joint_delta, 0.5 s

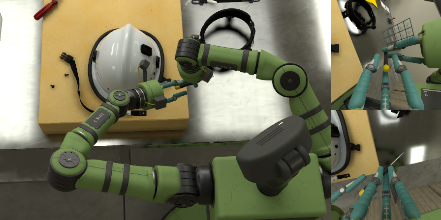R joints 115 -21 -105 58 -65 92 50, 438 137 1135, 8 -19 -98, 40 -89 21, 14. L joints -7 104 -12 127 3 28 -14, 417 185 1142, 38 -86 -34, 14 -31 94, 34. Torso joints 811. Camera -249 333 2586, 38 -6 -92, -5 -100 4

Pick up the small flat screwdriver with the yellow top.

R500500500500500500500486 L413491588503486475513466
